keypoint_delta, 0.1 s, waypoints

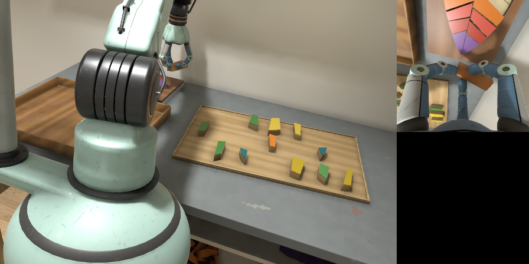R -42 488 1243, -5 100 -2, 60 5 80, 23, tips 0 -19 132, 18 9 133, -17 9 133. Base. Camera 600, 5 51 86, 100 -10 0

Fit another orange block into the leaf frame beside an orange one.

R500500500510501512492500488t500501500i492498495m508499496 B502565498
